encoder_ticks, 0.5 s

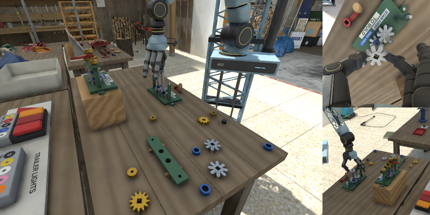R joints 46 14 -4 128 1 38 -47, 374 -363 150, 0 0 -100, 100 -6 0, 43, tips 0 -34 175, 30 100 175, 0 32 177, -30 98 175. Torso joints 451. Base. Camera 1179 -36 436, -79 -31 -52, -36 93 -2
2570,2207,2007,3507,2063,2477,1511,43,0,-34,175,30,100,175,0,32,177,-30,98,175,451,0,0,2048

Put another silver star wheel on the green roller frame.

2574,2268,2010,3525,2071,2398,1503,28,0,-19,171,30,99,175,0,11,171,-30,98,175,451,0,0,2048
